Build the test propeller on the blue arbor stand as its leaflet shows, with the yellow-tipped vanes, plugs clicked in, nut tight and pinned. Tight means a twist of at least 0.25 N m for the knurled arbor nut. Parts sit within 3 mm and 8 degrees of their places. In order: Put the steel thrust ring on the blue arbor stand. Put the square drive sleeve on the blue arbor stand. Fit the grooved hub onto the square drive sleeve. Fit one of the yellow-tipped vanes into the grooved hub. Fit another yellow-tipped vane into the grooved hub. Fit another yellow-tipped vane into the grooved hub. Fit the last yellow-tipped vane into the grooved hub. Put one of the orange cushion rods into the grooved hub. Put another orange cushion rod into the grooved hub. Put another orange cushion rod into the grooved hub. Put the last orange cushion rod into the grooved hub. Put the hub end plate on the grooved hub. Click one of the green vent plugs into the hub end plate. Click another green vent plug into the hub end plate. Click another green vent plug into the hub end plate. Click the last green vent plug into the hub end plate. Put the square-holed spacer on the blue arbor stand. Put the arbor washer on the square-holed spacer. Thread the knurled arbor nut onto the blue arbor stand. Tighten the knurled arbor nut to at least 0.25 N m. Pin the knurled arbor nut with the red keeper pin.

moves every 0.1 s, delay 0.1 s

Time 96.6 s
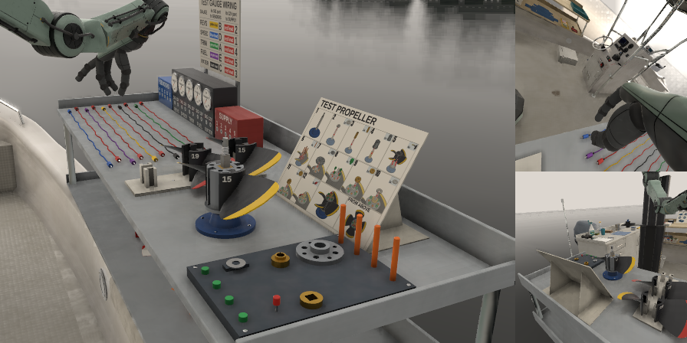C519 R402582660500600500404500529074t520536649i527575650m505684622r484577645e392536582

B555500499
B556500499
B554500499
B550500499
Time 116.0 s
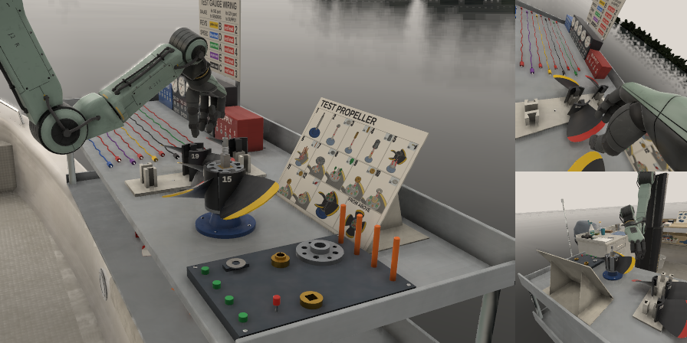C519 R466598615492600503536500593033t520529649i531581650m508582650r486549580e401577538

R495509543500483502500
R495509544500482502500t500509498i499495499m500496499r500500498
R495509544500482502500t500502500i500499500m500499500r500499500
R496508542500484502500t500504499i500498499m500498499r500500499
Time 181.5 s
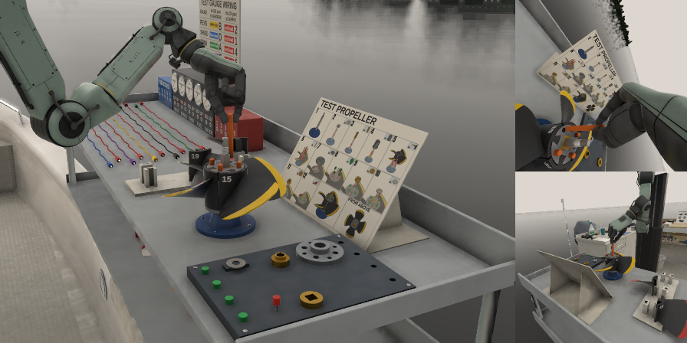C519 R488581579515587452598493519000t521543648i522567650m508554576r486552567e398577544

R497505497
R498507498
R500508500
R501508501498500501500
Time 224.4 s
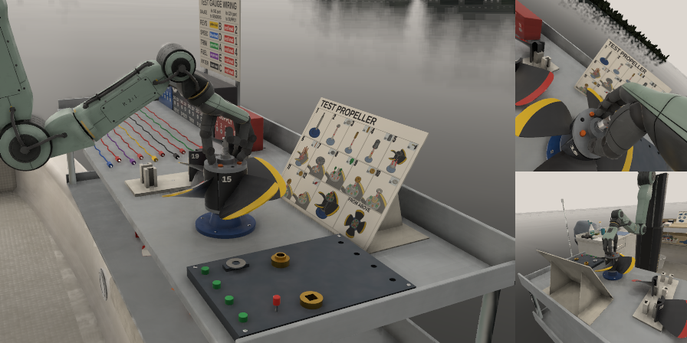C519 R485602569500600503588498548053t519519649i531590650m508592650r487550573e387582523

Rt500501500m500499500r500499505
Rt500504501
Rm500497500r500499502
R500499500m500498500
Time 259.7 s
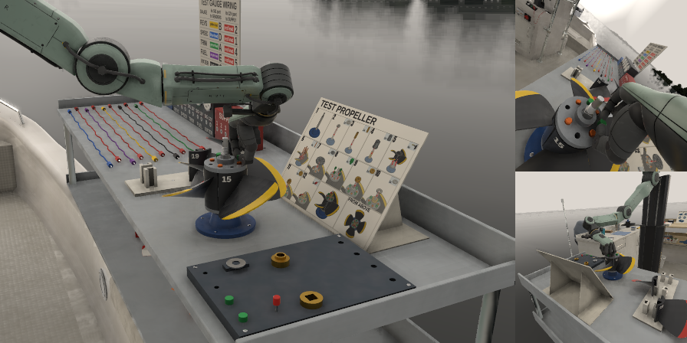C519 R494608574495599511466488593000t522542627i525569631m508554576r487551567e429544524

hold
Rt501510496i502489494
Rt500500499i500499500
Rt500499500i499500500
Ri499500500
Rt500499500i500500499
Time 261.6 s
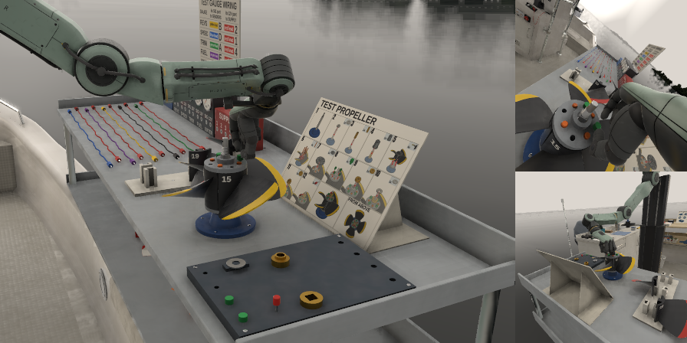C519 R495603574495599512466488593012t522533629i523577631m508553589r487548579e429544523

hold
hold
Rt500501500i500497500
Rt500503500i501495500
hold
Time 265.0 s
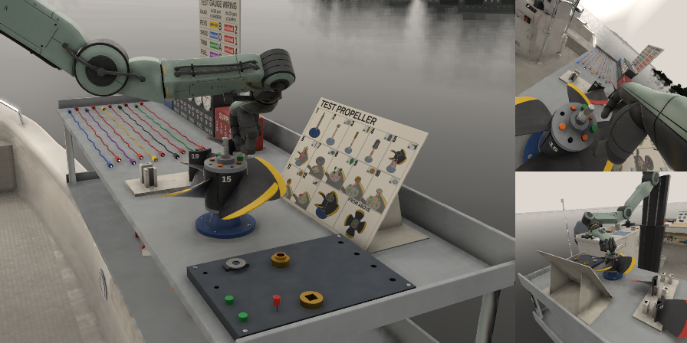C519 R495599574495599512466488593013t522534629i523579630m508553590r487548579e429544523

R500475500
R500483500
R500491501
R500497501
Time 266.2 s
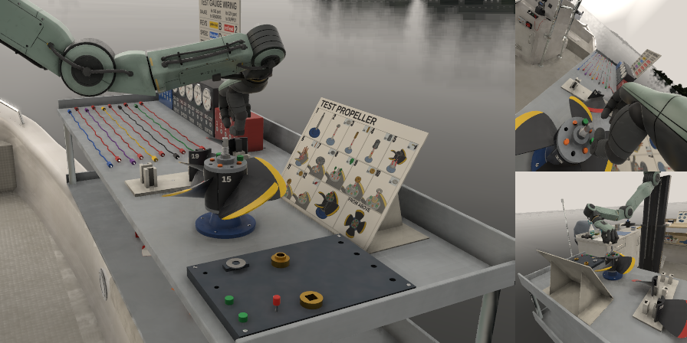C519 R486588570494599511466488593012t522535629i523578630m508553590r487548579e420543519

B459500501
B469500500
B484500500
hold
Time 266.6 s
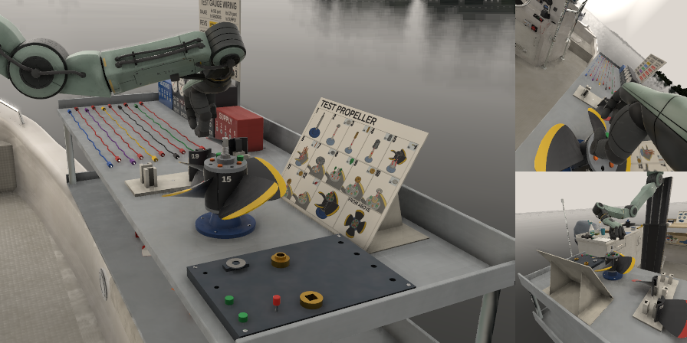C519 R468587561495599512466487593012t522535629i523578630m508553590r487548579e404544511

hold
hold
hold
hold
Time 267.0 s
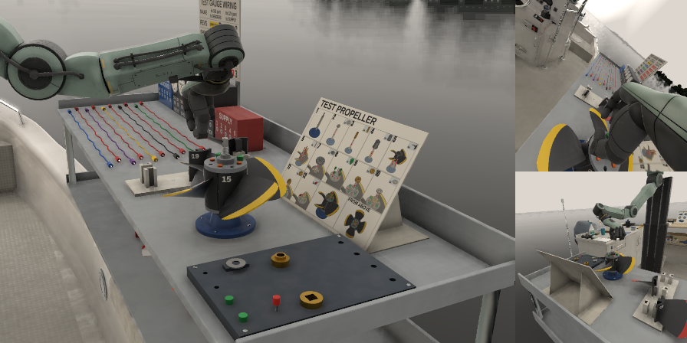C519 R469588561495599511466487593012t522535629i523578630m508553590r487548579e403544510

R500501494500503500500t501499500i500501500
R503506488500507500500
R506511479500512500500t500499500
R508514471499516500500
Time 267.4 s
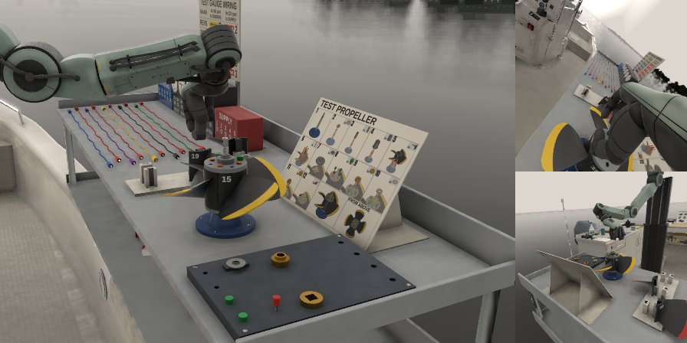C519 R469589559496599512470488595012t522534629i523579630m508553590r487548579e402546509

R507515468499517500500
R507514468500518500500
R508515468499518500500
R508515469499518499500
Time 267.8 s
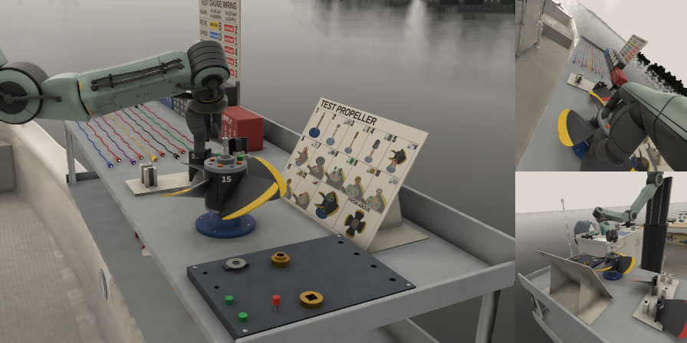C519 R472595545498599512496488599013t522534629i523579631m508553590r487548579e395554501

R508515469499518499500
R508515468499518500500
R508515468499517500500
R508515468499517500500
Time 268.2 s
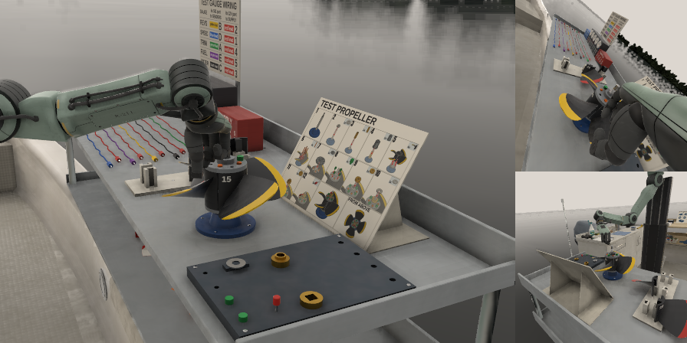C519 R476602531501599511523489597013t522534629i523579631m508553590r487548579e388560494

R508515469499518500500
R508515469499518499500
R508515469499518499500
R507515468499518500500
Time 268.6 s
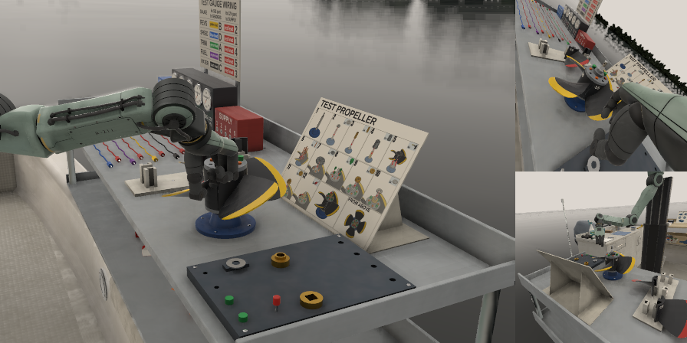C519 R480608517504600509548490587013t522534629i523579631m508553590r487548579e383565489

R508515468499518500500
R508515469499518500500
R508515469499518500500
R508515469499517500500
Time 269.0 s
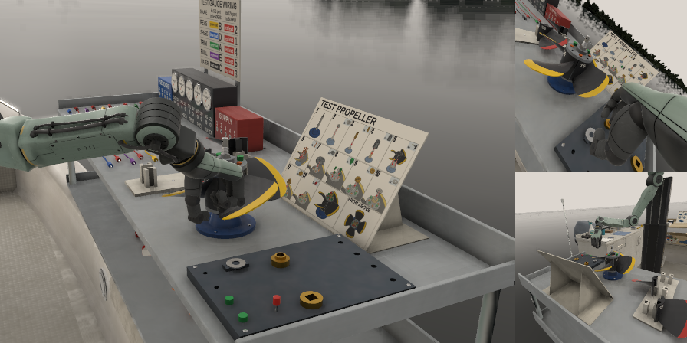C519 R484615503505600507570491570013t522534629i523579631m508553590r487548579e378567486

R508515469498517500500
R509515469498518500500
R509515469499518500500
R508515469499518500500
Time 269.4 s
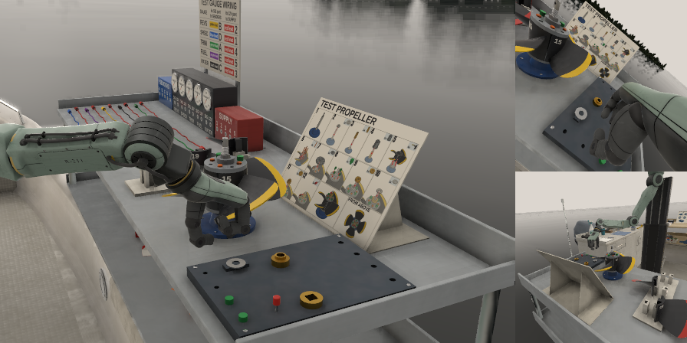C519 R487622489506600504587493549013t522534629i523579631m508553590r487548579e376568484

R508517469499518500500
R508521471499517500500
R506526481499512500500
R503530491499506500500
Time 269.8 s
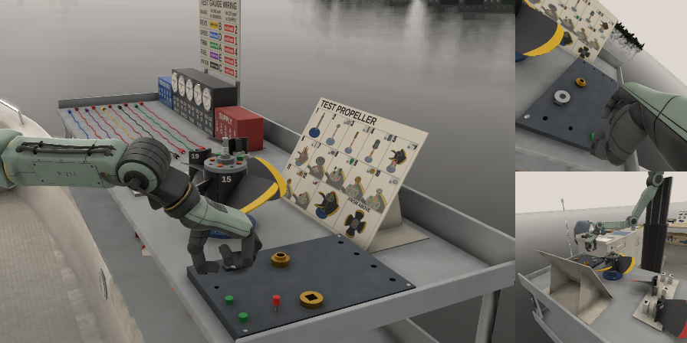C519 R491629475506600503597494524013t522534629i523579630m508553590r487548579e376568481

R501526497
R500519500
R500512501
R500508501
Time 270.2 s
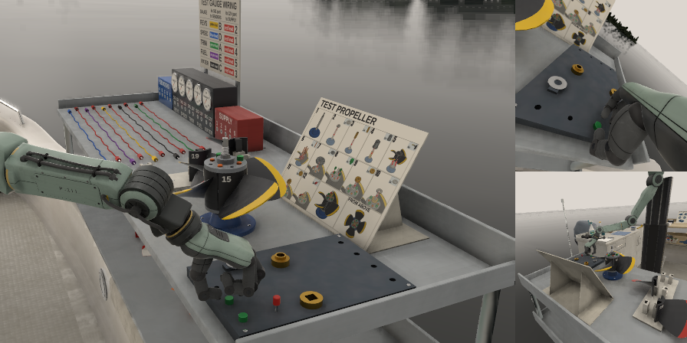C519 R492640472506600502598494519013t522534629i523579631m508553590r487548579e378567481

hold
R500501500
hold
hold
hold
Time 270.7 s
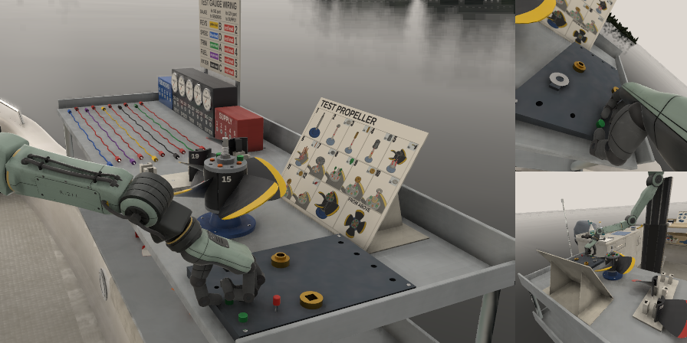C519 R492643473506600502598494519013t522534629i523579631m508553590r487548579e379566481

R501501500499500500500
R502502501
hold
hold
hold
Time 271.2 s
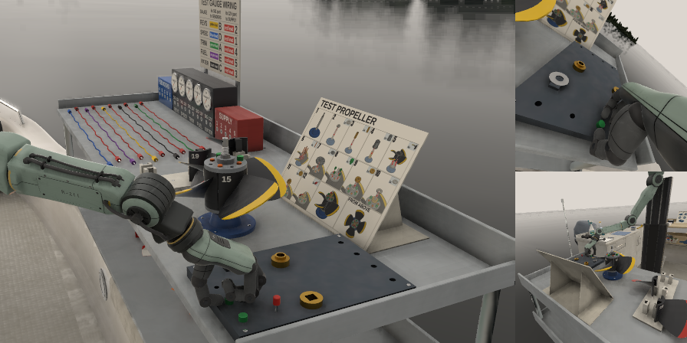C519 R492643473506600501598494519013t522534629i523579631m508553590r487548579e379566481

hold
Rt500502500i500498500
Rt500505500i500495500
hold
Ri500495500
Ri500495500
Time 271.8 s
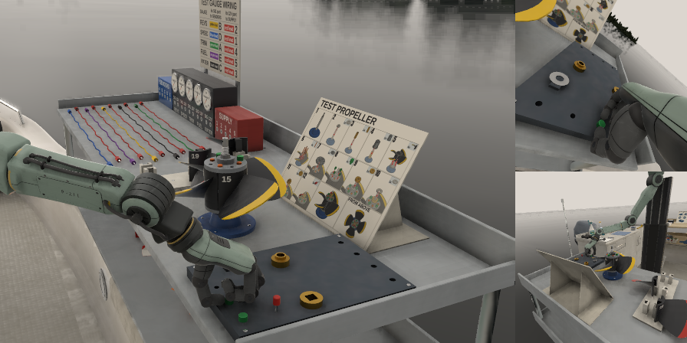C519 R492643473506600501598494519007t522538629i524575631m508553590r487548579e379566481

Rt500501500i500495500
Rt500497500i500495500
Rt500499499i500499499
Rt501503498i501497498m500500498r500500498
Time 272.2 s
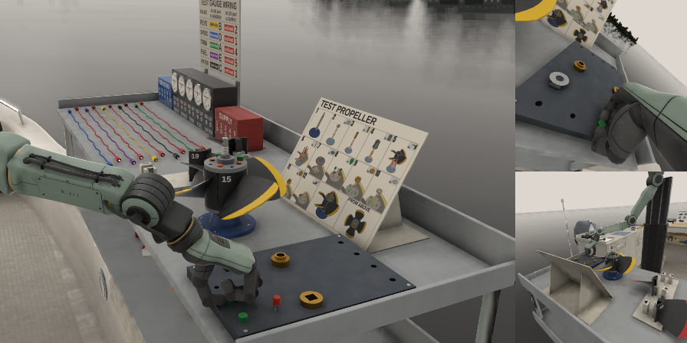C519 R492643473506600501598494519004t522538629i524570631m508553590r487548579e379566481

Rt501508496i501495496m500499496r500500496
Rt501508497i501493497
R500498500t501508497i501492497m500500496r500500496
R500495500m500500496r500500497
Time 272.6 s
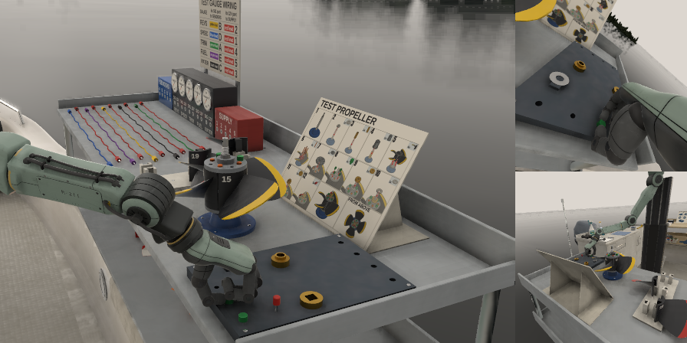C519 R492643473506600501598494519002t522539627i524569629m508552586r487548576e379566481

R500491500t501509497m500500496r500500497
R500486500m500500496r500501497
R499478502500501500500m500500496r500501497
R499472507500503500500
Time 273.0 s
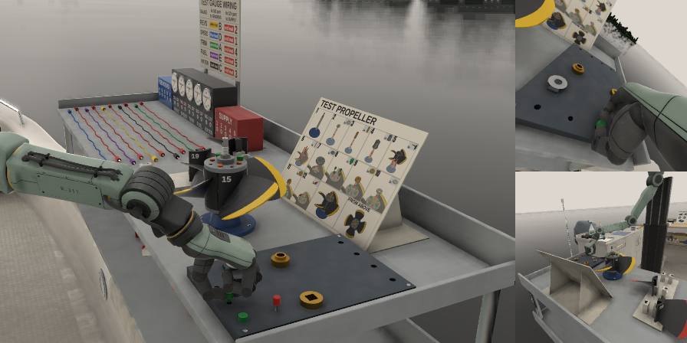C519 R492639473506600501598494519002t522540628i524569630m508552581r487549572e378567481

R496472522500508500500m500500497r500501497
R493475537500514500500
R492478545500517500500m500501498r500501498
R492481548500517500500r500502499
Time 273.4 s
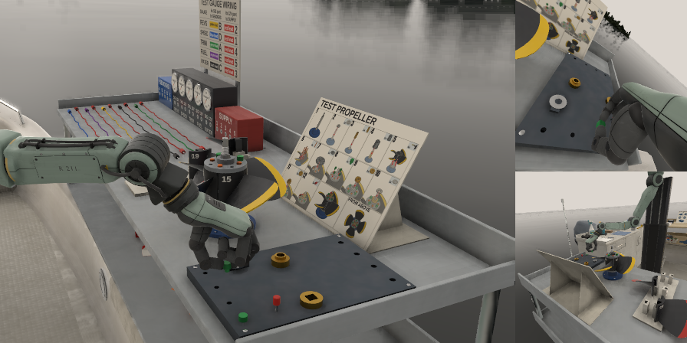C519 R490628482507600500600493507002t522540628i524569630m508552578r487550569e372571487

R492482548500518501500
R492483548500518501500
R492482548500518500500
R491482548500518500500m500501499
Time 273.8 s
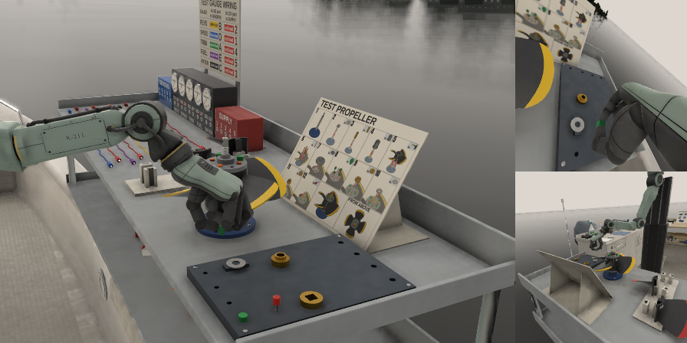C519 R487619502506600499598493480002t522540628i524569630m508553577r487552568e367574498

R492482548500517501500
R492482548500517501500
R492482548500518501500
R492482548500518501500
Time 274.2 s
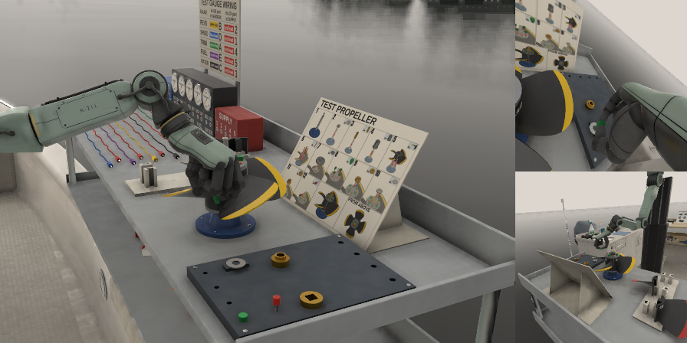C519 R483611523506600498589493454003t522540628i524569630m508554576r487552568e369571509

R492482549499517501500
R492482549499517501500
R492482548500518501500
R492484547500518501500
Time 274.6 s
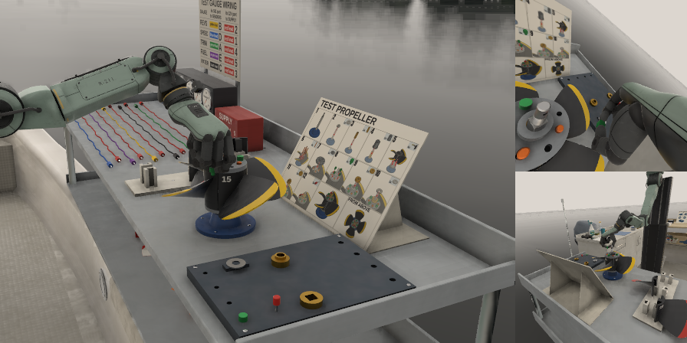C519 R479603544506600496573493432003t522540628i524569630m508554576r487552568e376564523

R493492542500515501500
R494502534500512501500
R497509520501507501500
R499511507
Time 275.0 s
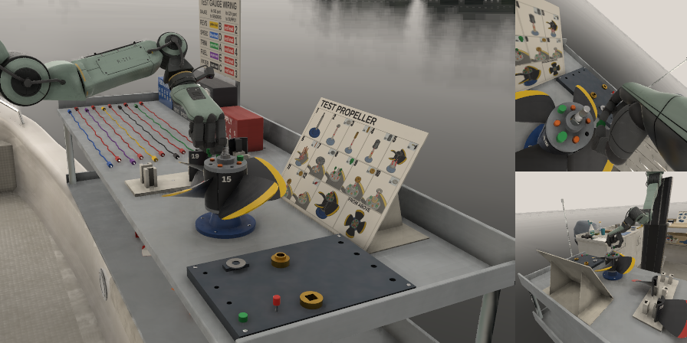C519 R476600562504600494555493417003t522540628i524569630m508554576r487552568e384551538

R500508500
R500503499
hold
hold
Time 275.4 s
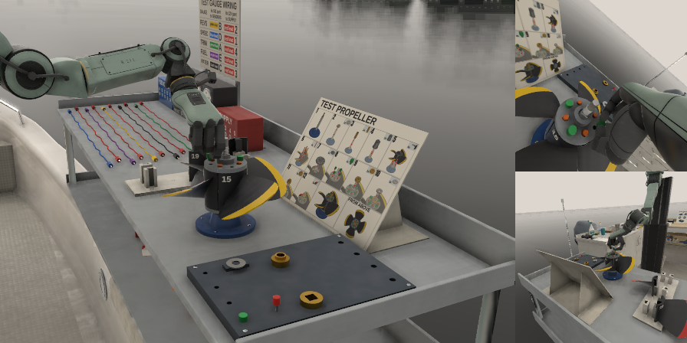C519 R476603564504600495553494416003t522540628i524569630m508554576r487552568e384550539

hold
R501503500
R502506499
R501506499
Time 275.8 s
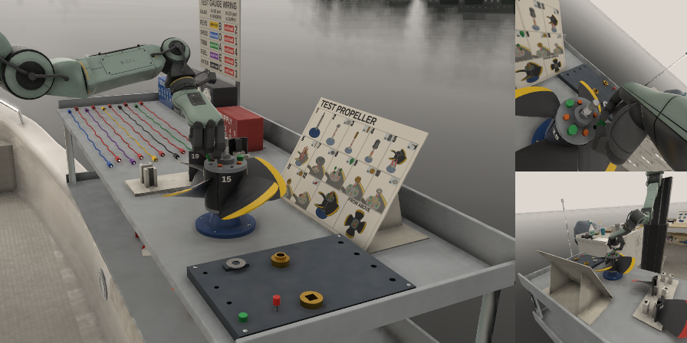C519 R476604564504600495553494416003t522540628i524569630m508554576r487552568e384550539

R500504500
hold
R500501500
hold
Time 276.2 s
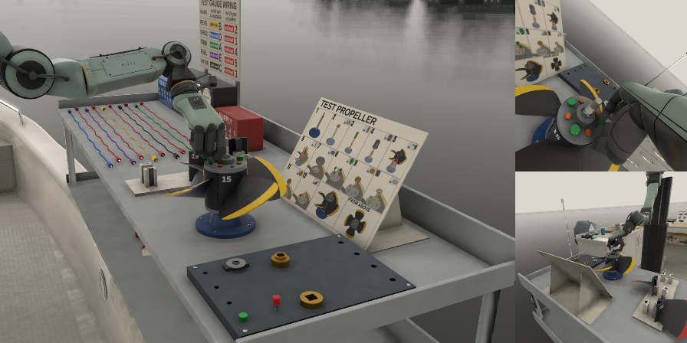C519 R476606564504600495553494416003t522540628i524569630m508554576r487552568e385550539

R500501500
hold
Rt502508497
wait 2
R500503500t503513494i503487493m500500501r500499501
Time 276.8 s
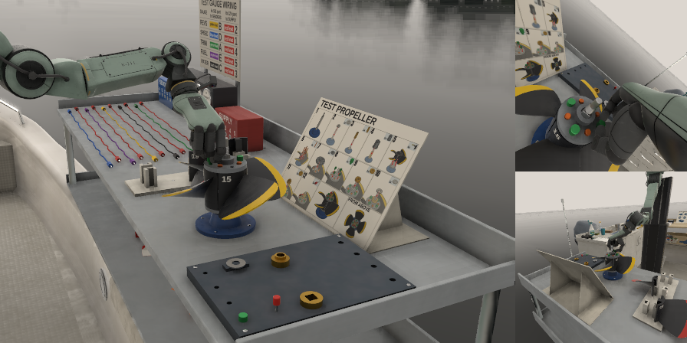C519 R476606564504600495553494416003t522540628i524569630m508554576r487552568e385550539

R500506501499500499500t503520490i504481488
R500508501498500498500
R500510501496500498500t504521490i503480488r500500499
R500512501496500498500m500500499
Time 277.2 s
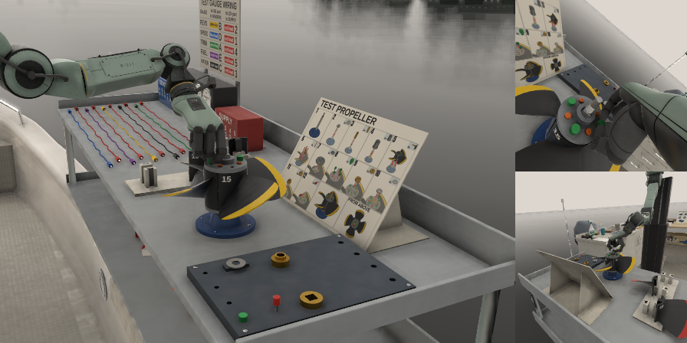C519 R476606564506600494553492416003t522540628i525569630m508554576r487551568e384550539

R500513500497500498500
R500511500t503519492
hold
R500508500499500501500
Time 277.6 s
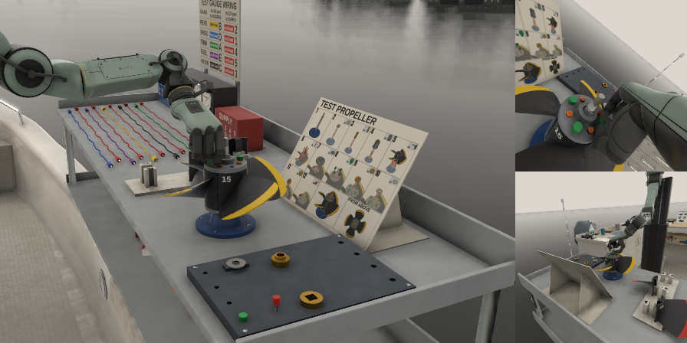C519 R476608564509599490553487416001t522542626i524569630m508554576r487551567e384549541

hold
hold
R499505499
R499502499500500500500t504518493
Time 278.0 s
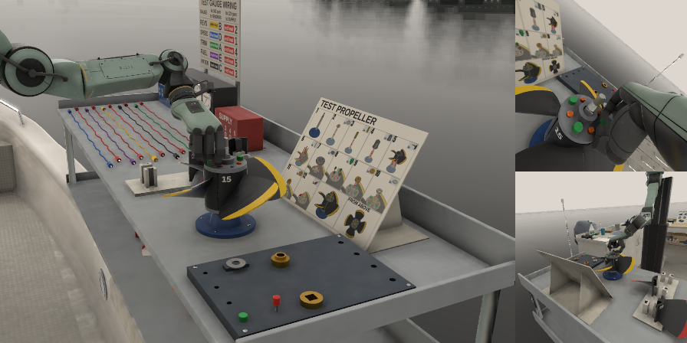C519 R476608564509599490553487416001t522542626i524569630m508554576r487551567e384549541

R499499499
R498497499
hold
hold
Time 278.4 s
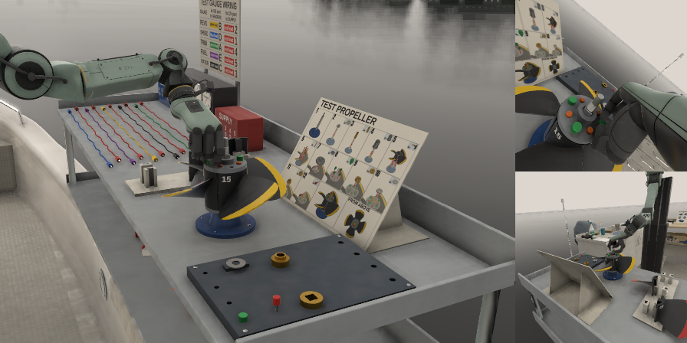C519 R476607564509599490553487416001t522541627i524568630m508554576r487551567e383550540

hold
hold
Rt502510496i502489494
Rt500501500i500499500
Rt500499500i500501500
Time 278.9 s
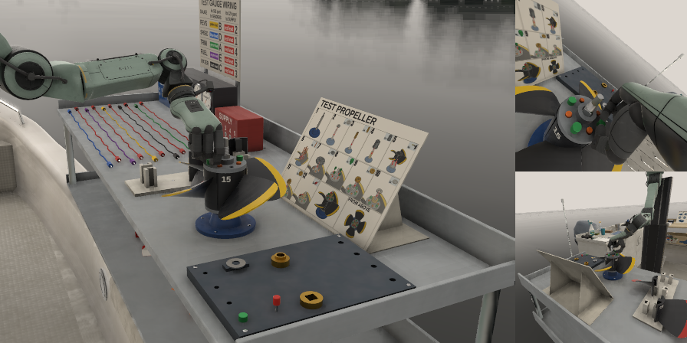C519 R476607564509599490553487416002t522541628i524568630m508554576r487551567e383550540

hold
Rt500500499i500500499
Rt500499499i500500499
Rt500495501i499504499m500500501r500500501
Rt500494501i499507499m500499506r500498506
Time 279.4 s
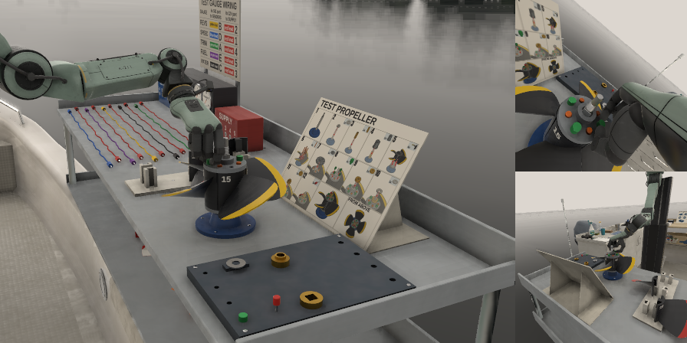C519 R476607564509599490553487416006t522538628i524571631m508554576r487551567e383550540

Rt500496501i499507500m500498509
R500500500i499503500m500498509r500499506
Rm500500507r500499507
R500499500i500499500m500500505
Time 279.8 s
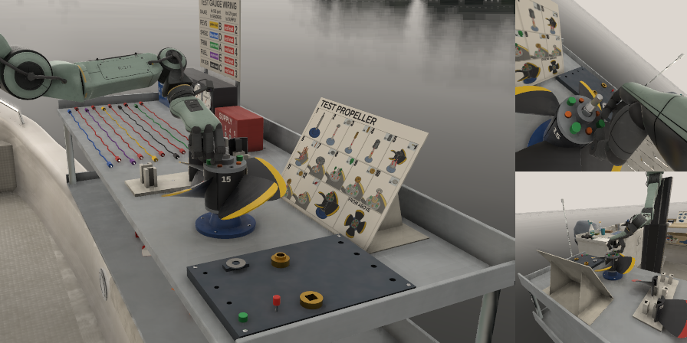C519 R476607564509599490553487416012t522533628i523578630m508552585r487549574e383550540

R500495501
R500488501t500501500m500500502
R500487501499500501500t500502500r500500501
R500493501t500503500
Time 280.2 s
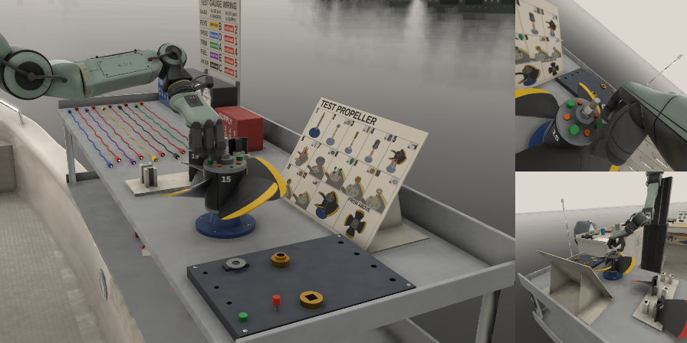C519 R476604564509599490553487416012t522534629i523577630m508552589r487548579e383550540

R500497501t500502500
hold
hold
hold
R500494499t500498500i500502500
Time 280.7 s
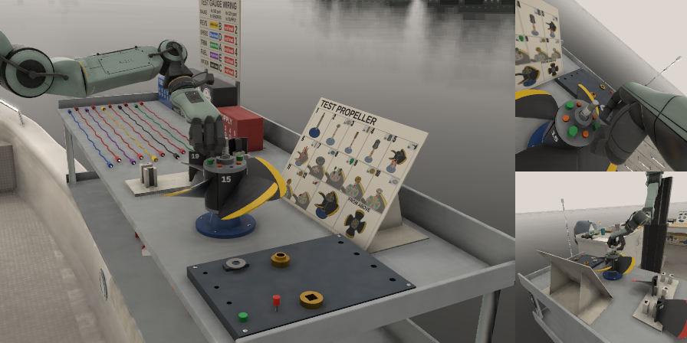C519 R476602564508599489553486416010t522536629i523577630m508552589r487548580e383549541

R500486499
R500479500501499500500
R500476500502496501500
R500484499503491503500
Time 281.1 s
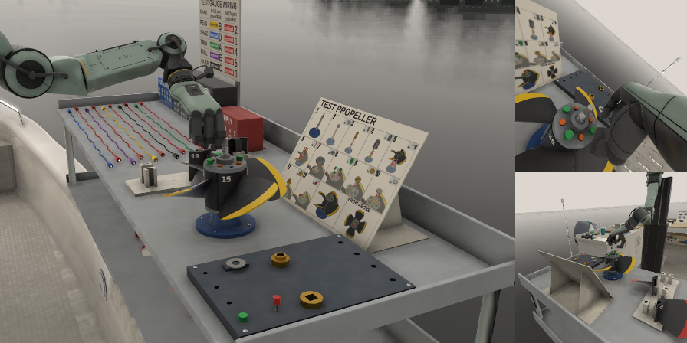C519 R476597564508599490553487416012t522534629i523579630m508552590r487548580e383550541

R500498498504488504500
R500515498503491503500
R500525499
R500525500
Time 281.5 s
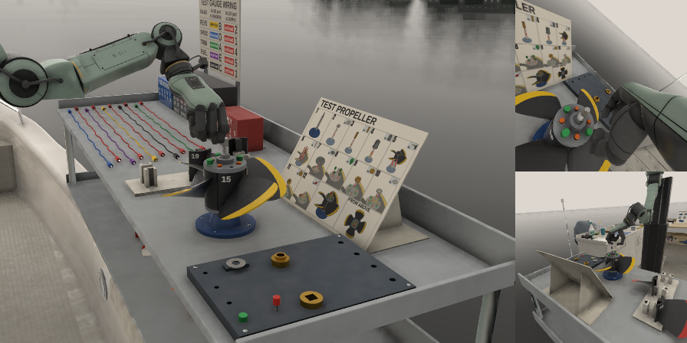C519 R475595564504600495565494424012t522534629i523579630m508552590r487548580e381554537

R500518501
R500512500
R500508500
hold
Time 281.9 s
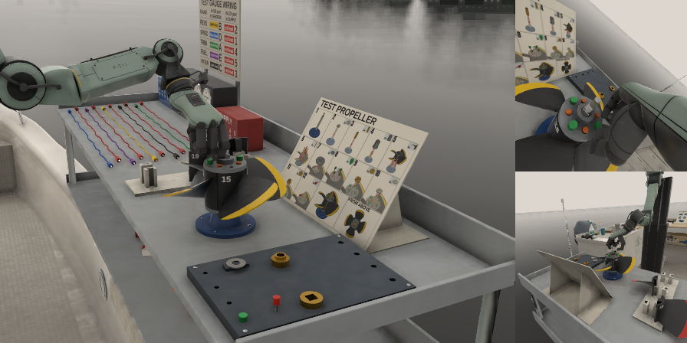C519 R475604564504600495565494424012t522534629i523579630m508552590r487548580e381555536

R500501500
hold
hold
hold
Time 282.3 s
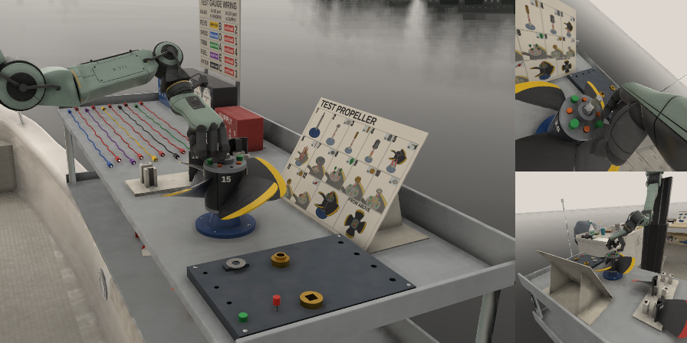C519 R475605564504600495565494424012t522534629i523579630m508552590r487548580e380555536

R500500501500499501500
R501501502
hold
hold
